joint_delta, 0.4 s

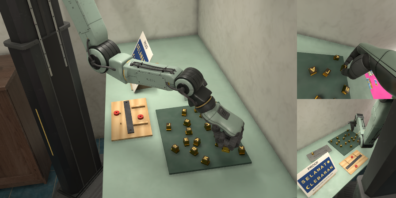R joints 5 13 81 5 -58 -9, 674 -20 68, 0 0 -100, 100 3 0, 4, tips 19 39 149, 21 72 150, 8 53 82, -13 49 72. Torso joints 760. Base. Camera 847 -740 757, -45 70 -56, 87 49 -8

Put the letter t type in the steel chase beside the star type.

R416424631475459546496t501511497i501490497m500501495r500501496 B500500500
